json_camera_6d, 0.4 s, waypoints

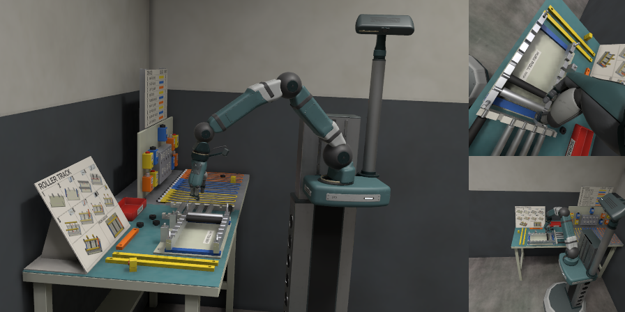R -129 143 1818, 4 72 69, -37 65 -66, 13, tips 16 27 124, 15 67 126, 6 44 74. Base. Camera 628, 4 -98 -19
{"arm": {"position": [-0.129, 0.143, 1.818], "rotation": [0.930, 0.230, -0.287, -0.366, 0.653, -0.663], "gripper": 0.013, "thumb": [0.016, 0.027, 0.124], "index": [0.015, 0.067, 0.126], "middle": [0.006, 0.044, 0.074]}, "base": [0.000, 0.000, 0.000]}

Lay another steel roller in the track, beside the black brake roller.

{"arm": {"position": [-0.157, 0.131, 1.872], "rotation": [0.684, 0.363, -0.633, -0.722, 0.463, -0.515], "gripper": 0.013, "thumb": [0.015, 0.027, 0.124], "index": [0.015, 0.067, 0.126], "middle": [0.006, 0.044, 0.074]}, "base": [0.000, 0.000, 0.000]}
